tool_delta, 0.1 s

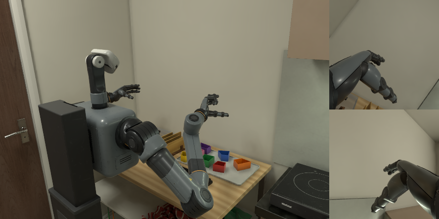R 258 400 1243, 95 4 32, -27 -45 85, 96, tips 17 -13 122, 29 106 123, 6 107 125, -13 40 67. L -198 407 1604, 97 8 -23, -25 32 -92, 96, tips 17 13 122, 29 -106 123, 6 -107 125, -18 -107 121. Base. Camera 795, -1 31 95, 100 3 0

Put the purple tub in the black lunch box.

R571510494512543522500t500500500m500500500r500500500 L500500500 B500500500
